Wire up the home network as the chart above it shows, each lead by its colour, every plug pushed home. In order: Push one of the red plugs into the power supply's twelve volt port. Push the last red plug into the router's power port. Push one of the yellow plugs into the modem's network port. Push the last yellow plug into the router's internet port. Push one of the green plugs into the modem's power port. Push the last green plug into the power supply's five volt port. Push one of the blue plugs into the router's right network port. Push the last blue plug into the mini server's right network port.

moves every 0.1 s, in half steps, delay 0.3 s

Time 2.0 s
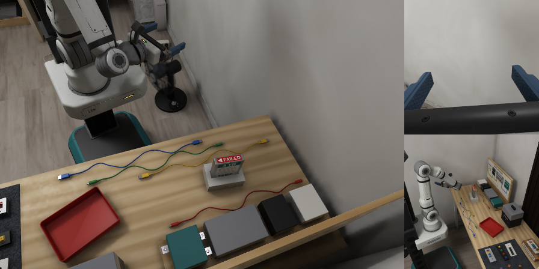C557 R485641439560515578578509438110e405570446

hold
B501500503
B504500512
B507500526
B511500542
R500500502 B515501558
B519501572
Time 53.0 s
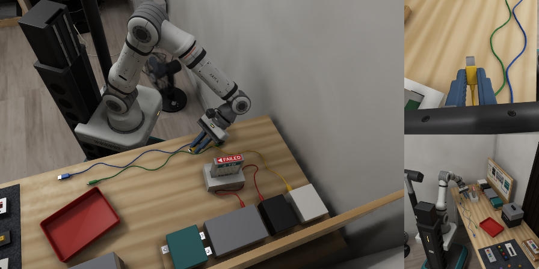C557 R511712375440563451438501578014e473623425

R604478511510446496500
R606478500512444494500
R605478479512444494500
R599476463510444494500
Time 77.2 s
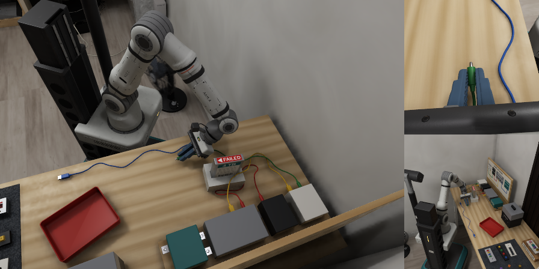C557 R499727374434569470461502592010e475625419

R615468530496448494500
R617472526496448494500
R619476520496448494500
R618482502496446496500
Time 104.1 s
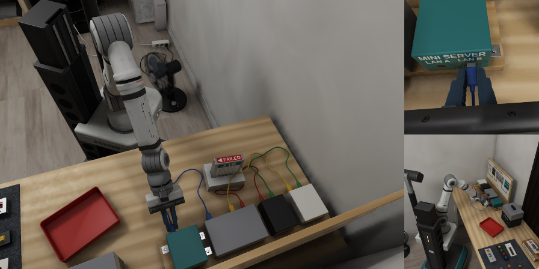C557 R494725307525568432406500465013e450621407

R507500484498500498500
R507498482496500498500
R507498478
R509498474494502498500
R509496474494502498500
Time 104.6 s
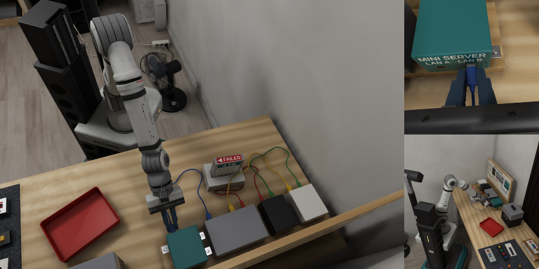C557 R495725307526568432407500464013e450621406

R509496474
R509496472
R509496474
R507498480494500500500
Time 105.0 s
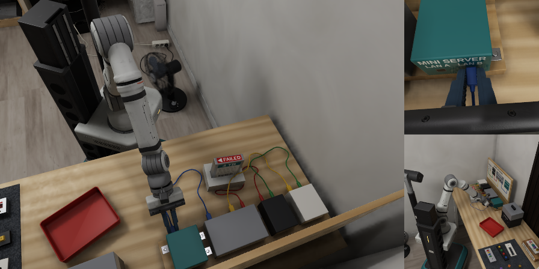C557 R495725306526568431406500465013e450621405

R504498486496500500500
R502500492498500500500
R500500498
R500500500
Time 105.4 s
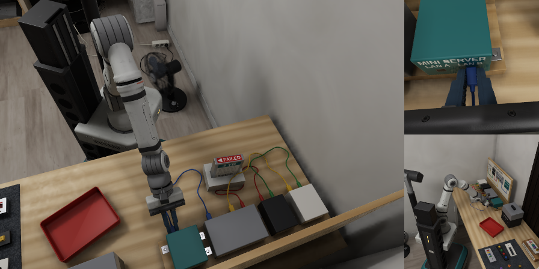C557 R495725306526568431407500464013e450621405

R500500500500500500500
hold
hold
R500500500500500500512
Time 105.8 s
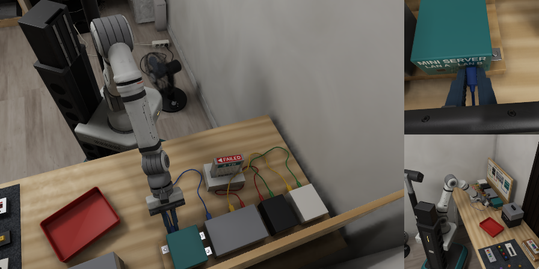C557 R495725306526568431406500465013e450621406

hold
hold
hold
hold
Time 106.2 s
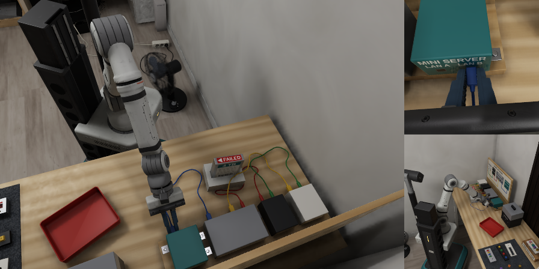C557 R495725306526568431406500465017e450621406

hold
R498494502
R498488506500500502505
R493480516
R491474526500500500513
R487466538
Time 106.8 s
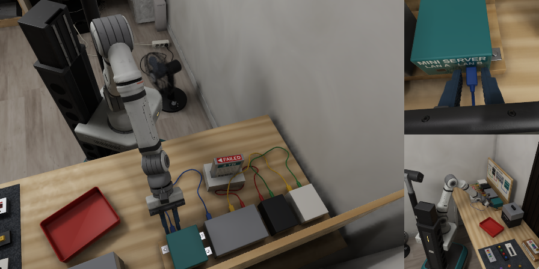C557 R495725306526568431407500464025e450621406

R484464546500500500509
R482466551500500500500
R482470551500500500503
R482474547
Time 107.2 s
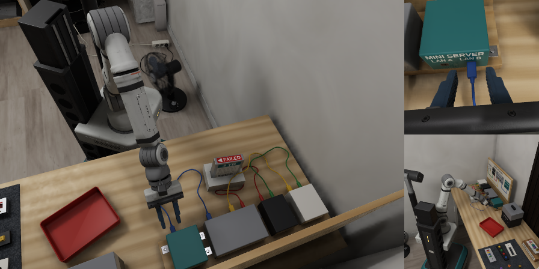C557 R493720311526568431406500465038e446619413

R485476542500500500500
R485478538
R487480534
R489484530
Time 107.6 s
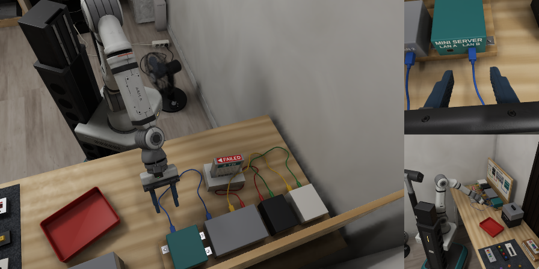C557 R489714321526568431406499465050e440616426

R491486524
R493490518
R496494512
hold
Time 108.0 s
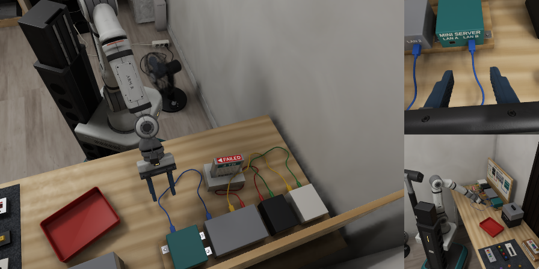C557 R486709329526568431406499465050e435615435

R500500502
hold
hold
hold
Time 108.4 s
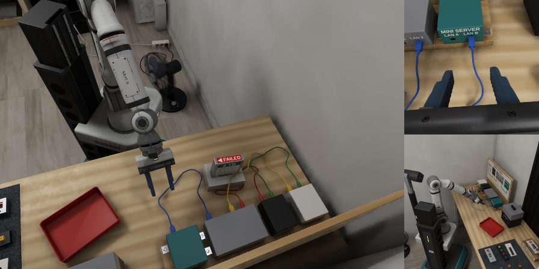C557 R485708332525568431406499465050e433615439

hold
hold
hold
hold
